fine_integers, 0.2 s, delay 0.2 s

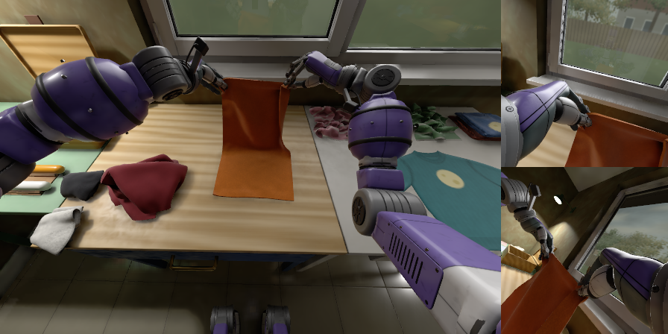R 668 -115 1050, 45 62 -65, 38 52 76, 0, tips 13 39 125, 20 50 126, 4 53 127, -12 45 120. L 657 83 1049, 43 -60 -67, -87 -47 -15, 0, tips 17 -43 126, 23 -57 127, 3 -51 126, -13 -47 122. Base. Head 0 53. Camera 165 0 1294, 61 0 -80, 0 -100 0
66761,-11537,105000,8174,25076,11618,0,1323,3935,12549,2015,5041,12552,388,5274,12675,-1240,4480,12008,65720,8304,104925,22149,-14307,10844,0,1674,-4292,12569,2287,-5659,12709,307,-5110,12623,-1290,-4653,12202,0,0,0,3,9189

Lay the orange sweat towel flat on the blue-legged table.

70607,-11138,101409,9511,24189,11260,40,1642,6232,11693,1955,3917,12090,467,4516,12313,-1241,4484,12007,69648,8718,101379,22938,-13792,11388,0,1758,-7053,11428,1957,-3846,12045,444,-4242,12148,-1290,-4649,12202,-1,15,0,4,9181
